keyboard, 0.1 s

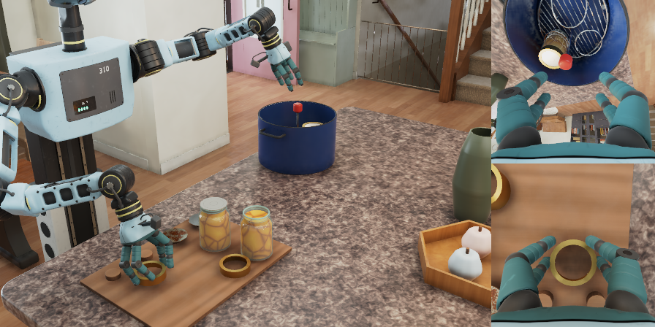R -225 761 1060, 33 91 -26, -62 0 -79, 41, tips 18 -32 131, 19 25 130, -19 43 131, -19 -42 131. L 135 539 1772, 42 91 4, -26 8 96, 73, tips 19 45 131, 19 -44 131, -19 -44 131, -19 45 131. Base. Camera 808, -1 42 91, 100 2 0

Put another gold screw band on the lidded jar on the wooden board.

R> d5 r13 w17 q1 z25 L> x1
